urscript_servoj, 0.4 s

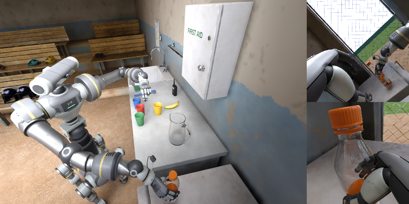R joints 82 1 -70 30 -144 29 -85, 862 14 122, 41 64 -66, 84 -54 0, 48, tips 13 8 105, 18 70 106, 3 67 106, -10 68 103, -23 68 92. L joints -45 80 64 118 138 -35 -50, 501 309 316, 44 -45 -78, -53 57 -63, 45, tips 13 -11 104, 20 -68 105, 5 -68 105, -8 -34 55, -18 -33 50. Torso joints 251. Camera 993 -264 820, -49 66 -57, 83 56 -7
servoj([1.4319, 0.0116, -1.2210, 0.5316, -2.5091, 0.5126, -1.4781]) # right
rq_move(104) # right
set_thumb([0.013, 0.008, 0.105]) # right
set_index([0.018, 0.070, 0.106]) # right
set_middle([0.003, 0.067, 0.106]) # right
set_ring([-0.010, 0.068, 0.103]) # right
set_little([-0.023, 0.068, 0.092]) # right
servoj([-0.7887, 1.4028, 1.1148, 2.0666, 2.4005, -0.6159, -0.8769]) # left
rq_move(114) # left
set_thumb([0.013, -0.011, 0.104]) # left
set_index([0.020, -0.068, 0.105]) # left
set_middle([0.005, -0.068, 0.105]) # left
set_ring([-0.008, -0.034, 0.055]) # left
set_little([-0.018, -0.033, 0.050]) # left
set_torso([0.251])

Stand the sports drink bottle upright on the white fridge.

servoj([1.4268, 0.0185, -1.2203, 0.5469, -2.5189, 0.5201, -1.4703]) # right
rq_move(152) # right
set_thumb([0.013, 0.025, 0.103]) # right
set_index([0.018, 0.069, 0.106]) # right
set_middle([0.004, 0.054, 0.103]) # right
set_ring([-0.010, 0.064, 0.103]) # right
set_little([-0.023, 0.069, 0.092]) # right
servoj([-0.7902, 1.3834, 1.1127, 2.0800, 2.3880, -0.6038, -0.8664]) # left
rq_move(115) # left
set_thumb([0.013, -0.010, 0.104]) # left
set_middle([0.006, -0.068, 0.105]) # left
set_ring([-0.008, -0.034, 0.056]) # left
set_little([-0.017, -0.033, 0.050]) # left
